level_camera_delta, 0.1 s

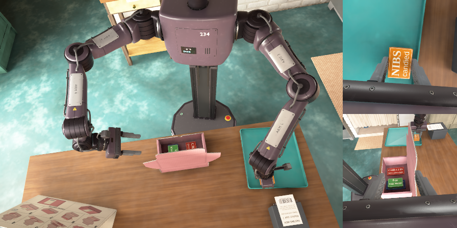R -249 906 360, 84 53 9, 10 0 -99, 59. L 288 1176 273, 26 97 1, 1 0 -100, 44. Base. Camera 1207, -11 88 47, 99 12 0

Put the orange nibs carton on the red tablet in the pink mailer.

R500500500 L500480500500500500498 B500500500
